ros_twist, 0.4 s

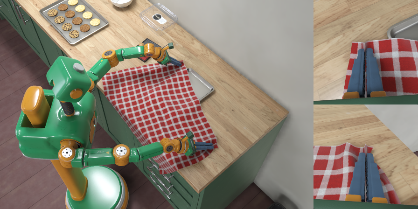R 669 -14 926, 86 27 -43, 29 -96 0, 2. L 500 473 927, 65 27 -72, 38 -92 0, 2. Camera 519 -808 2439, -6 55 -83, 100 8 -2

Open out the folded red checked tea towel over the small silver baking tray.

right_twist: {linear: {x: 0.001, y: 0.000, z: 0.006}, angular: {x: 0.03, y: 0.01, z: 0.03}}
right_gripper: {position: 0.012}
left_twist: {linear: {x: 0.001, y: 0.003, z: 0.005}, angular: {x: -0.03, y: 0.00, z: -0.02}}
left_gripper: {position: 0.010}
